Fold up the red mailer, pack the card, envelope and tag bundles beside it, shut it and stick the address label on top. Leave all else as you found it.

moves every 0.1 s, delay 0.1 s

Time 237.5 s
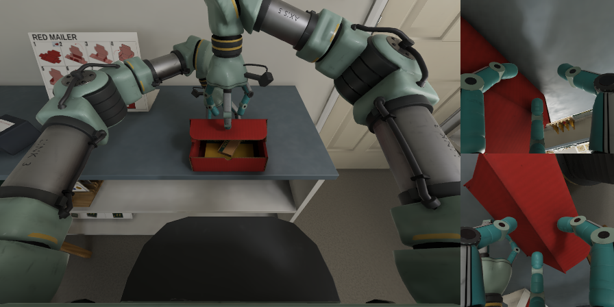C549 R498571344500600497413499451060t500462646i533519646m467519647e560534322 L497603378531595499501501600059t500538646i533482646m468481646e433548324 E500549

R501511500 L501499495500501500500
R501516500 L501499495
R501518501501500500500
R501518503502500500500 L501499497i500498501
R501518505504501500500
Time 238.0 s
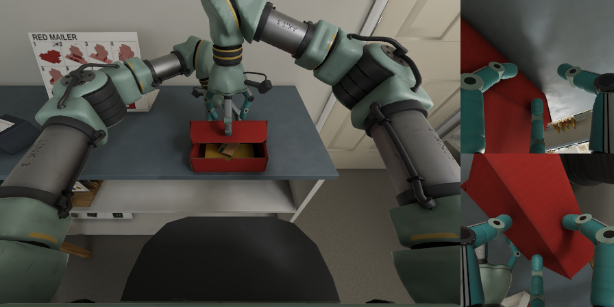C549 R498576345500600497413499451073t500455646i539522646m462522647e561537322 L497603377531595499502501600059t500538646i533482646m468481646e433548324 E500549

R501517507506500500500
R501517507509500500500
R500515502512500500500e509510500
R500515496515500500500i496498501
R500514491518500500500i495497501 Li499497500
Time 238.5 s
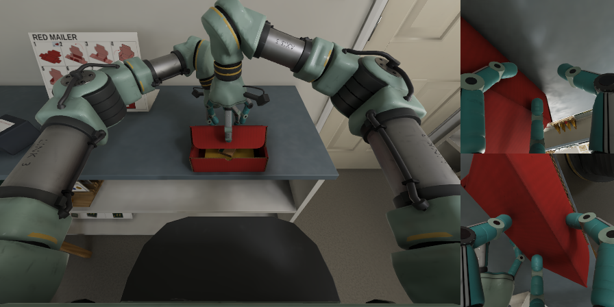C549 R498583347500600507413504451076t500455646i542524646m462522647e562542323 L497603377531595499502501600060t500538646i533482647m468481646e433548324 E500549

R500514489519500500500i494496500e513508499
R500514489519500501500i493495500e511504499
R500514490518500501500i492495500
R500513491518500500500i492496500e507499499
R500513492516500500500i492496500e504497499
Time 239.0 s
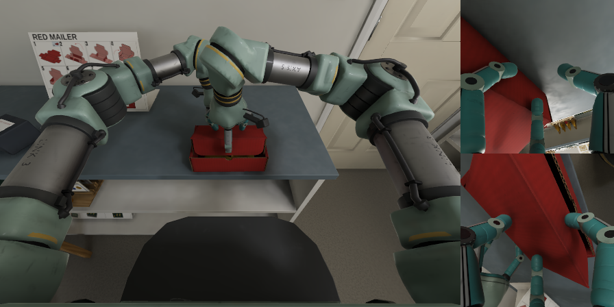C549 R498589344500595532413516454074t500455646i540523647m462522647e567544323 L497603377531595499502501600060t500538646i533482647m468481646e433548324 E500549

R501510494508500500500i492496499
R501507496498500500500 Li498496500
R501504498490500500500
R501503499487500500500i495498500
R501502499489500500500m501501500
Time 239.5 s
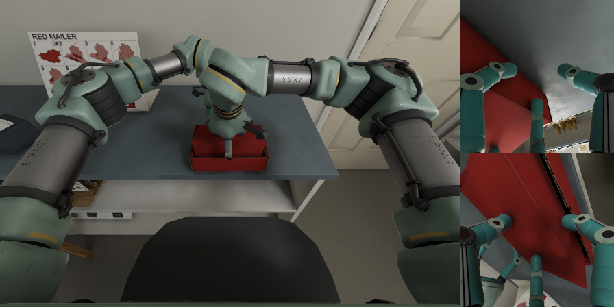C549 R498591342500595532413516454073t500455646i538522647m460521646e567543323 L497603377531595499502501600060t500538646i533481647m468481646e433548324 E500549

Rm502502500
Rt500500501
hold
R500501499m503503501
Ri493497498
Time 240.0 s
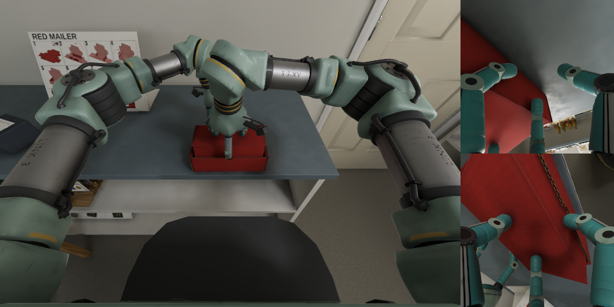C549 R498591342500596527413513453074t500455647i539523647m460521646e567544323 L497603377531595499502501600060t500538646i533481647m468481646e433548324 E500549

R500501499t500496500i497499498m499506500
R501502498498500500500t500485500i506504499m491511500
R501502497497500500500t500481500i509506500m487514500 Li499497499
R500502496496500500500t500489500i511506500m487513500
R500502496496500500500t500498499m491509499
R500502496496500499500m495505499
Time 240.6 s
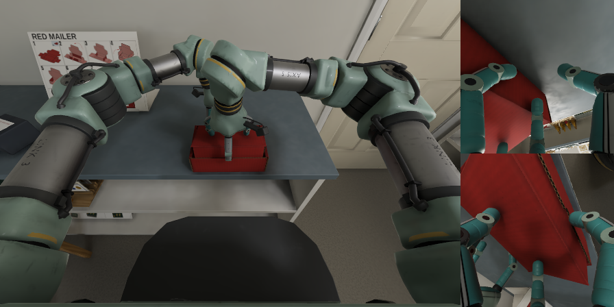C549 R498592341500597524413512453104t500439647i549529647m447533647e567545322 L497603377531595498502501600060t500538646i532479646m468481646e432548324 E500549

R500502496496500499500m498502499 Li500499500
R500502495495500499500t500502500m500499500
R500502495495500500500m502498500 Li500500501
R500502495495500500500t500505501i496498501m504496502 Li501501500
R501502495496500500500t500509501i491495501m510492502 Li501502500
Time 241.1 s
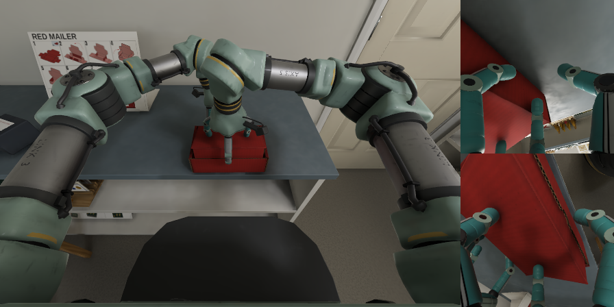C549 R498593340500598520413510452109t500439646i551530646m443535646e567545323 L497603377531595499502501600060t500538646i532479646m468481646e432548324 E500549

R501504495495500500500t500514500i486492500m516490501
R500505496494500500500t500514500i486491499m517490501
R500506497493500500500t500506500i494496500m512494500
R500507498493500500500t500498500i502501500m506497499
R501507498493500500500t500488500i515509500m492505499
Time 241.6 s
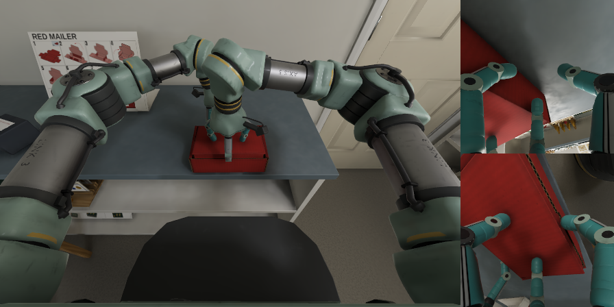C549 R498595339500599513413506451077t500453647i537521647m457524647e567547323 L497603377531595499502501600060t500538646i533481646m468481646e432548324 E500549

R501507498493500500500m489507499
R501506498m488508500
Rm491507500
R500504499t500499500
R500502499t500499500
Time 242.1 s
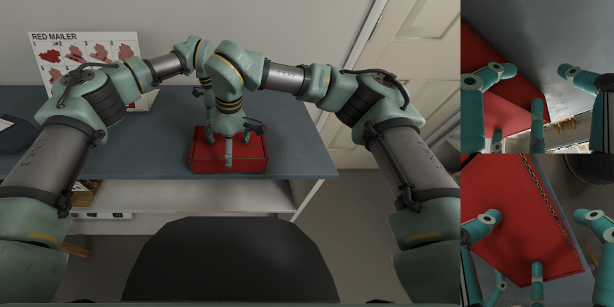C549 R498597339499600506413502451103t500442647i551529647m446531646e567549323 L497603377531595499502501600060t500538646i533481646m468481646e432548324 E500549

R500495499m499501500
R500485499t500499500
R500477499m502499500
R500473499m504497500
R500479499
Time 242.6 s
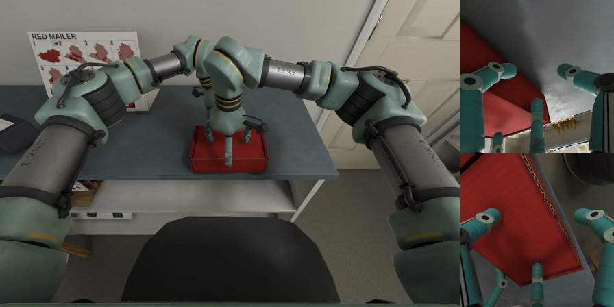C549 R498593339500600505413502451105t500441647i551529646m445532646e566545323 L497603377531595499502501600060t500538646i533481646m468481646e432548324 E500549

hold
hold
hold
hold
R513486489t500503500i496498500m504498500 L490489500t500497500i497502500m503502500
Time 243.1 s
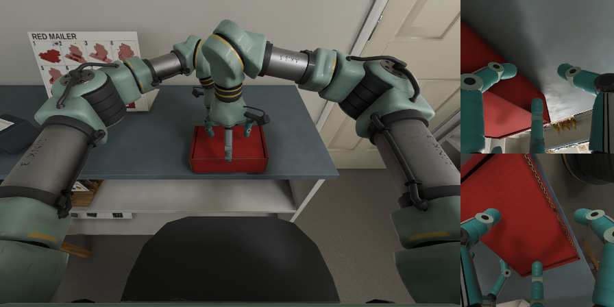C549 R498589339500600505413502451103t500441647i551529646m448530646e566543323 L497603377531595499502501600060t500538646i533481646m468481646e432548324 E500549

R527474481t500511500i489494500m511494500 L479479501501499500500t500489500i490506500m510506500
R544470475502500500500i489494500m511494500 L468470501t500489500
R555475474503500500500t500508500i489494500m511494500 L462467497t500499500i498501500m503501500
R561483475504500499500t500505500i490494500m510494500 L458465492500499500500t500494498i492505497m509505497
R565488477505500499500t500505500i490494500m510494500 L453465487t500499500i499501500m502501500
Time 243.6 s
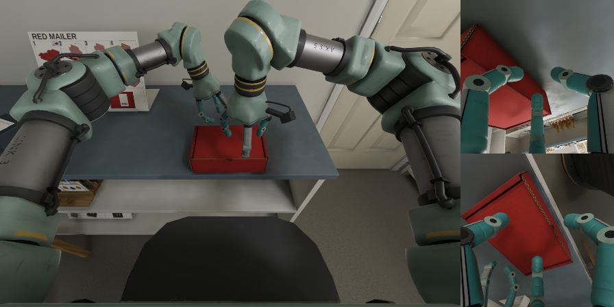C549 R513581331500600508413504451074t500453647i537522647m462522646e581538318 L486593377531595500501500600041t500529646i525486646m477486646e424542322 E500549

R566490478505500499500t500511500i490494500m510494500 L449463481t500492498i492505497m509505497
R566491478505500500500t500512500i490494500m510494500 L445462475t500489497i487507495m513507495
R566492478505500500500t500512500i490494500m510494500 L443463469501500502500t500501500i500500501m500501500
R566492478505500500500t500513500i494497500m509495500 L443466465503500503500t500498500i497502500m502501500
R566492478506500499500t500511500i496497500m504497500 L444471460506499506500t500506503i508496504m491495504
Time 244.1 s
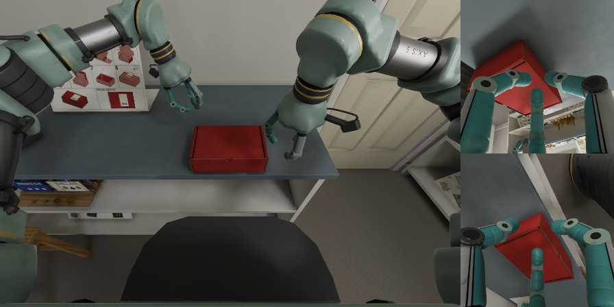C549 R539578323500599516413507452040t500469647i523514647m477514647e606537305 L465580369530595501500499600024t500523645i517490644m484491644e404533313 E500549

R566492478505500499500t500506500i497498500m503498500 L445475456508499508500
R566492477505500499500t500502499i497498499m503498499 L446479452511498511500
R566491478505500500500t500506498i491495497m509495497 L447483449513498512500m497498501
R567491478505500500500t500503499i497499499m502499499 L448485447514498514500
R563492479505500500500t500506498i495497498m505497498 L448486445515498514500
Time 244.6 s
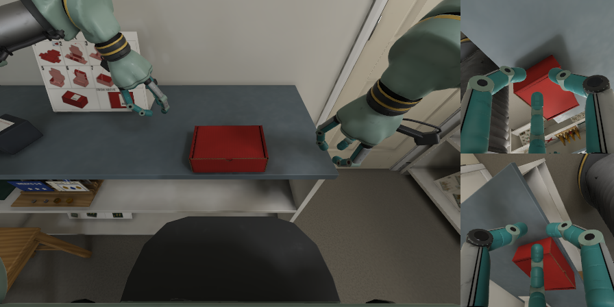C549 R562575316500597522413511452024t500478646i517510645m483510645e625538287 L446572354519597514499486599035t500526647i522487647m478487647e386529300 E500549

R546494484504500499500t500498501i504502502m496502502 L448487445515497515500
R526496490 L451488448514497514500
L464492462510498510500
R502499499 L479495478506499506500
hold
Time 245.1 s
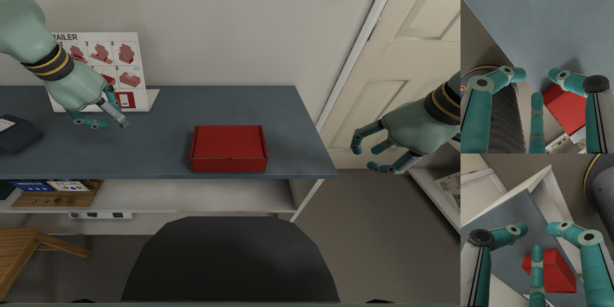C549 R576574312500596526413513452029t500477646i520511647m480511647e636541269 L426568336501594534500466594035t500526647i522487647m478487647e368527278 E500549

hold
hold
hold
hold
hold
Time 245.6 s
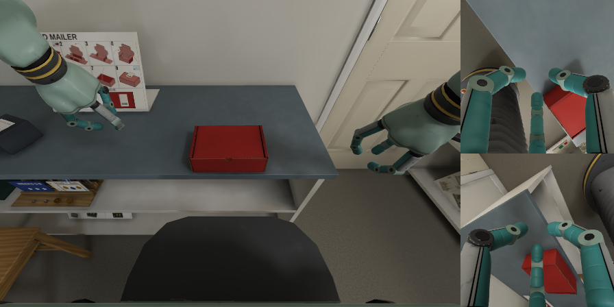C549 R577574312500596526413513452030t500477646i520511647m480511647e636540268 L426568335500594534500466594035t500526647i522487647m478487647e368527277 E500549

hold
R499499499
hold
R499498499
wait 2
B500503500
R500499499 B502513500
B504528500
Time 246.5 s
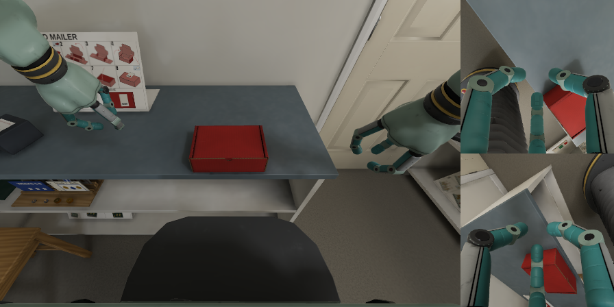C549 R576574312500596526413513452030t500477646i520511647m480511647e634540269 L426567335500594534500466594035t500526647i522487647m478487647e366527278 E500549

L495501500 B507542500
B508554500
B509561500
B509565500
B510563500
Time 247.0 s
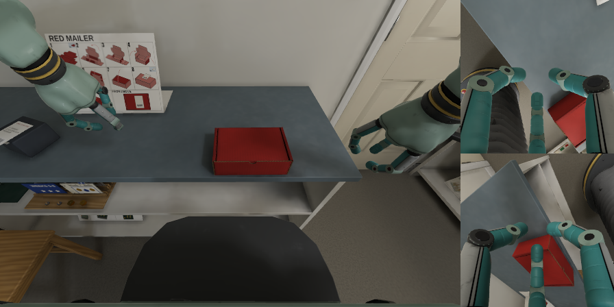C549 R576574312501597526413513452030t500477646i520511647m480511647e633540270 L425568335500594534500466594035t500526647i522487647m478487647e365527278 E500549

L503497498 B509558500
B507548500
B505536500
B503521500
hold
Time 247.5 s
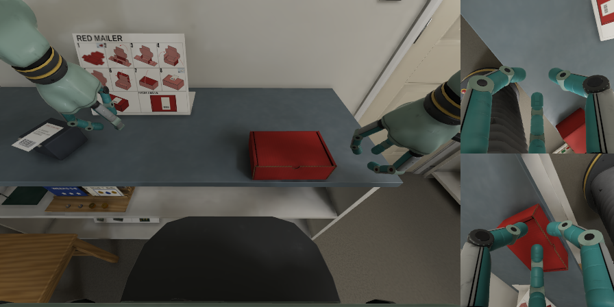C549 R577573312501597526413514453030t500477646i520511647m480511647e637540268 L426568335501594534500466594035t500526647i522487647m478487647e369527278 E500549

hold
hold
hold
hold
hold
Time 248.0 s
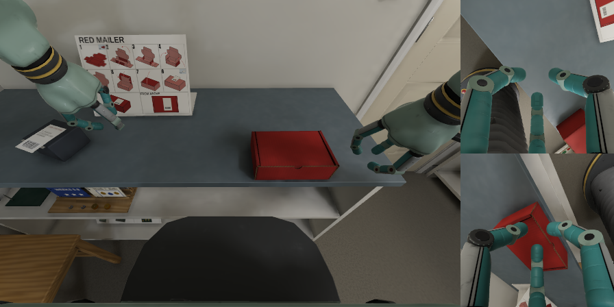C549 R576574312500596526413513452030t500477646i520511647m480511647e635540269 L426568335500594534500466594035t500526647i522487647m478487647e367527278 E500549

hold
hold
hold
hold
L499499501501500499500
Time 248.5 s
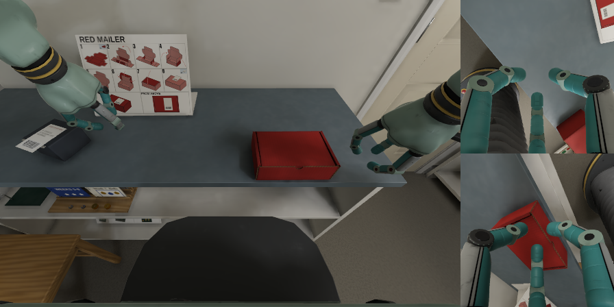C549 R576574312500596526413513452030t500477646i520511647m480511647e636540269 L426568335500594534500466594035t500526647i522487647m478487647e368527278 E500549

L498500505502499499500
L497501510503499497500
L495502515505498496500
L493503520507497495500
L491504525510496493500
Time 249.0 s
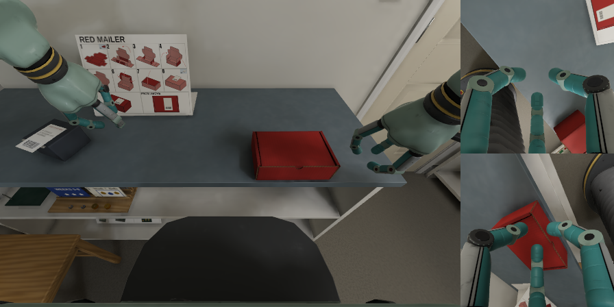C549 R576574312500596526413513452030t500477646i520511647m480511647e636540269 L425568338502593537498463593035t500526647i522487647m478487647e367529277 E500549

L488504530512496492500e493513493
L484505534513495491500e492516492
L479505537515494491500
L475505539516493491500
L470505541518492491500
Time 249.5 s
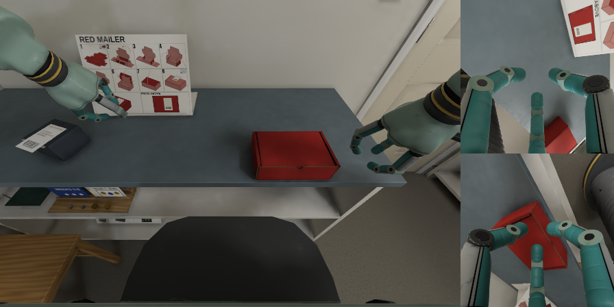C549 R576574312500596526413513452030t500477646i520511647m480511647e636540269 L420570352509585552487450585035t500526647i522487647m478487647e363536274 E500549

L464505541519492491500
L458506540521491491500
L451506536522491492500
L446505532522491493500
L441505527523492494500
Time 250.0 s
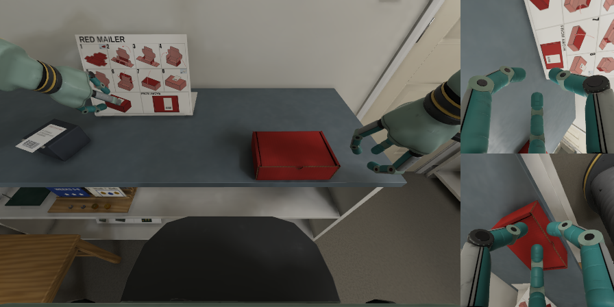C549 R576574312500596526413513452030t500477646i520511647m480511647e636540269 L407572367512570570473434570035t500526647i522487647m478487647e360544269 E500549

L437505521523493496500
L434506514523493498500
L433505507522494500500
L433505499521495502500
L435505491520497504500
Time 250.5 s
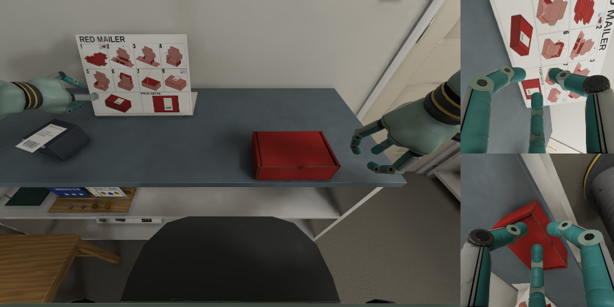C549 R576574312500596526413513452030t500477646i520511647m480511647e636540269 L380575377506543590463417542035t500526647i522487647m478487647e355553255 E500549

L437505483519499506500
L442505476517502507500
L447505470515504509500
L452505465513506510500
L458505461510507511500
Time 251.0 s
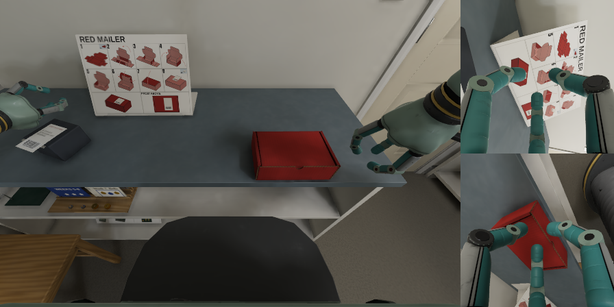C549 R576574312500596526413513452030t500477646i520511647m480511647e636540269 L357577370504522598470407522035t500526647i522487647m478487647e353554241 E500549

L464506458508508511500
L470507455505509511500
L475508454503510511500
L480508453501511511500
L484508454500512510500
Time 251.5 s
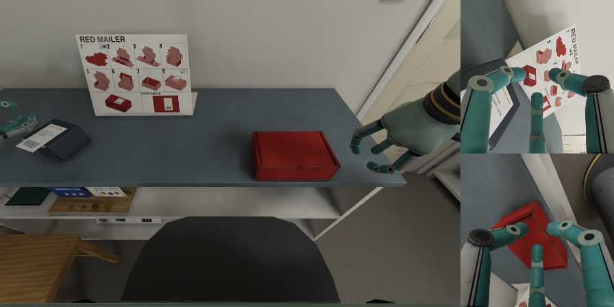C549 R576574312500596526413513452030t500477646i520511647m480511647e636540269 L344579356512514598484403516035t500526647i522487647m478487647e353551232 E500549

L488508455498512509500
L490508457497511509500
L493508459496510508500
L494507463496509507500
L496506467495509506500
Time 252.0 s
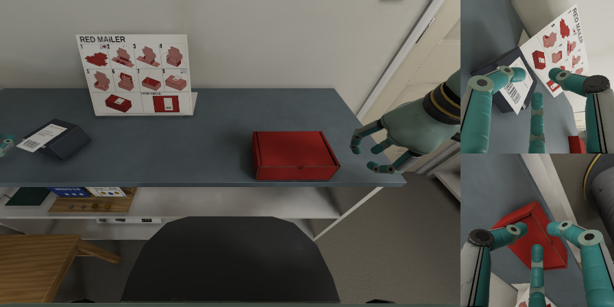C549 R576574312500596526413513452030t500477646i520511647m480511647e636540269 L339584337525519595500402519035t500526647i522487647m478487647e354546223 E500549

L497504472496507505500
L498503477496506504500
L499502482497504503500
L500501488498503502500
hold
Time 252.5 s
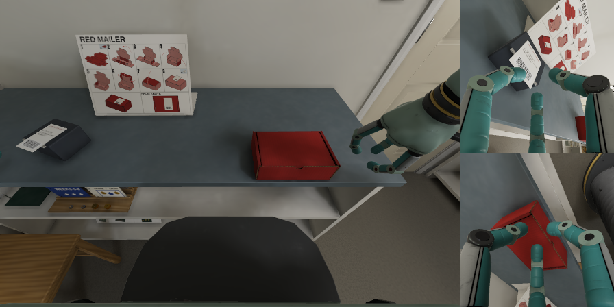C549 R576574312500596526413513452030t500477646i520511647m480511647e636540269 L337586328532525591508403524035t500526647i522487647m478487647e355543220 E500549

L501499497
hold
hold
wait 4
L503509504
L504520508500501500500
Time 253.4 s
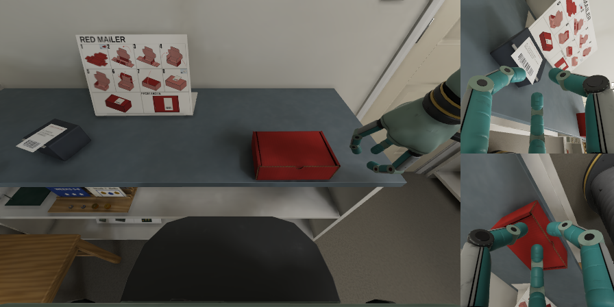C549 R576574312500596526413513452030t500477646i520511647m480511647e636540269 L337587327532526591509403524035t500526647i522487647m478487647e355543220 E500549

L506528512
L505528514
L506523514
L506517514
L506510514
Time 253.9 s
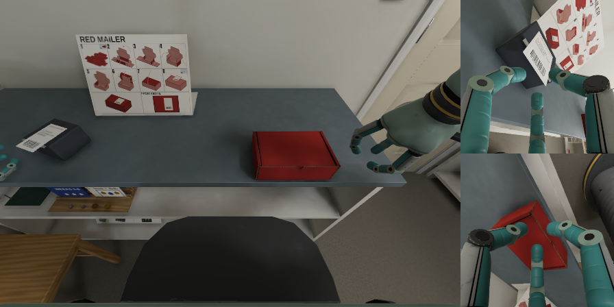C549 R576574312500597526413513452030t500477646i520511647m480511647e636540269 L339596332533526591509403524035t500526647i522487647m478487647e354547225 E500549

L507505515
L507502515
L507500515
L507500516
L506499515
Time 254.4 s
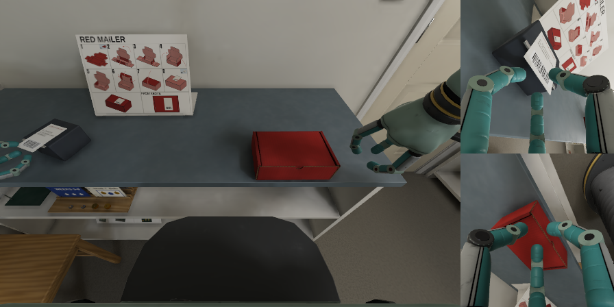C549 R576574312500596526413513453030t500477646i520511647m480511647e636540269 L342599338533526591509403524035t500526647i522487647m478487647e353550230 E500549

L505499511
hold
hold
L501498499
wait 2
Lt500495500i496502500m505503500
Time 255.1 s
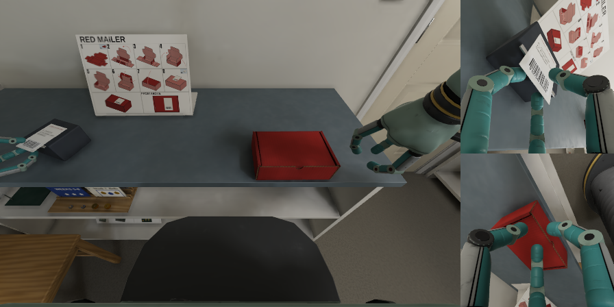C549 R576574312500596526413513452030t500477646i520511647m480511647e636540269 L343599341533526591509403524035t500526647i522487647m478487647e353551233 E500549

hold
Lt500495500i495502500m505503500
Lt500495500i495502500m505503500
Lt500495500i496503500m505503500
Lt500495500i496503500m505503500
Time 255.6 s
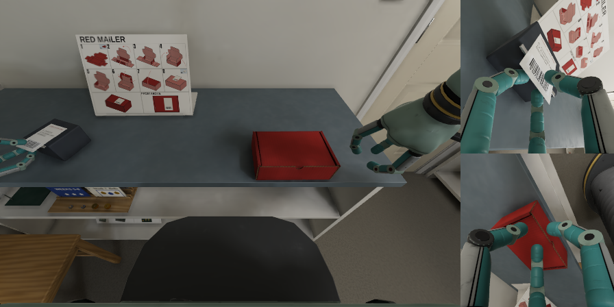C549 R576574312500596526413513452030t500477646i520511647m480511647e636540269 L343599341533526591509403524020t500518647i516490647m485491647e353551233 E500549

Lt500495500i496503500m505503500
Lt500495500i495502500m505503500
Lt500495500i495503500m505503500
Lt500495500i495503500m505503500
Lt500495500i495503500m505503500
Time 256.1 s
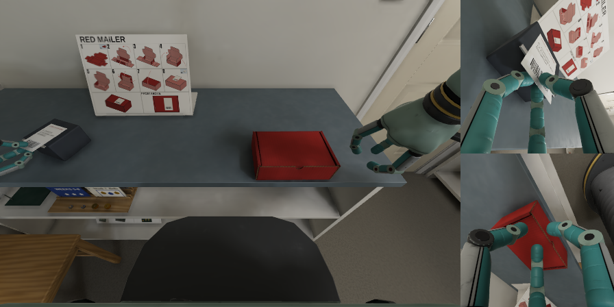C549 R576574312500596526413513452030t500477646i520511647m480511647e636540269 L343599341533526591509403524005t500510647i510494647m492495647e353551233 E500549

Lt500499500i495503500m505503499
Lt500498499i496502499m503502498
Lt500493496i491505494m509506494
Lt500486492i485509488m516510488
Lt500482490i480512485m521513484
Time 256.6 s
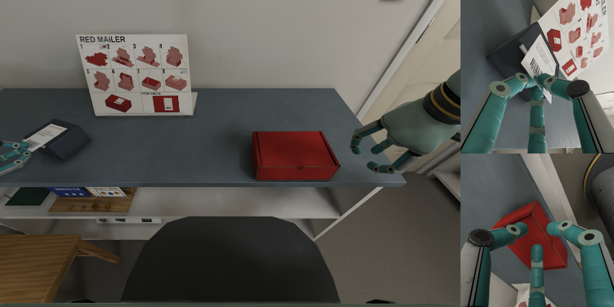C549 R576574312500596526413513452030t500477646i520511647m480511647e636540269 L343599341533526591509403524000t500509647i506496646m494496647e353551233 E500549

Li481511486
Lt500484491
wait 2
L500495498
L500491498
L500487498
L500484498
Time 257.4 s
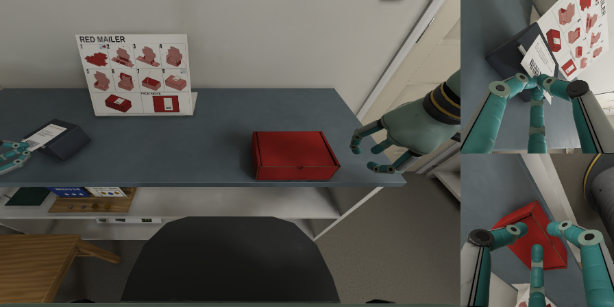C549 R576574312500597526413513452030t500477646i520511647m480511647e636540269 L343598341533526591509403524000t500508646i506496646m495497646e353551232 E500549

L500478496
L499473494
L499468494
L499466493e502482491
L498464488e503477489
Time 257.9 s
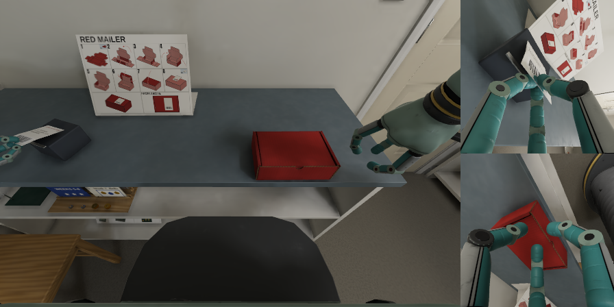C549 R576574312500596526413513453030t500477646i520511647m480511647e636540269 L342589340533526591509403524000t500508646i506496646m495497646e353547228 E500549

L495464480e504470488
L490461468e507463483
L487461460e510458481
L490469467e508467487
L495481479e505480494
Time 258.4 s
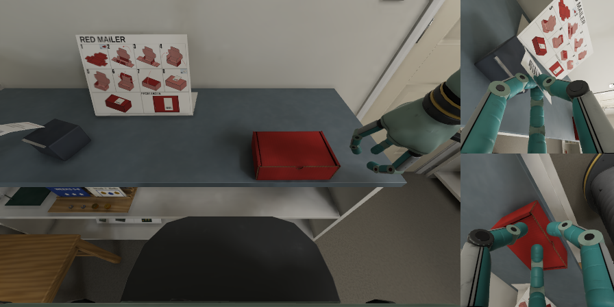C549 R576574312501596526413513453030t500477646i520511647m480511647e636540269 L339576330533526591509403525000t500508646i506496646m495497646e356533222 E500549

hold
hold
L500498499
hold
hold
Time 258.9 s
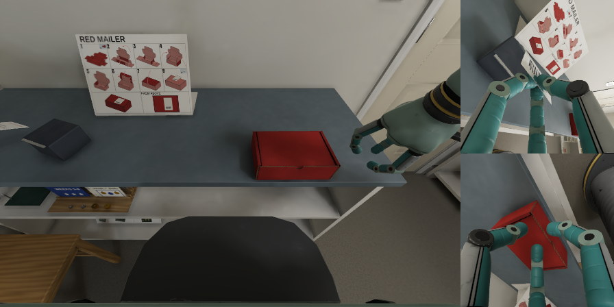C549 R576574312500597526413513452030t500477646i520511647m480511647e636540269 L338573327533526591509403524000t500508646i506496646m495497646e357530221 E500549

B496495500
B489485500
B481474500
B474464500
B467455500
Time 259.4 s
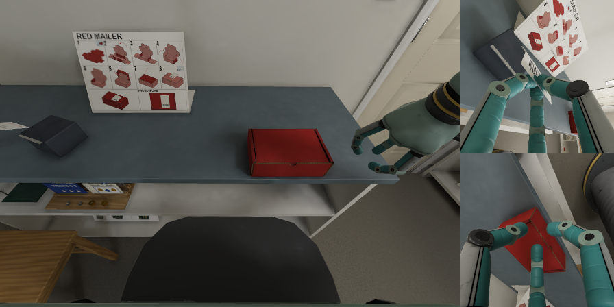C549 R577573311501597526413513453030t500477646i520511647m480511647e638540267 L339573326533526591509403524000t500508646i506496646m495497646e358530219 E500549

B463448499
B460445499
B460444499
B460445500
B463449500
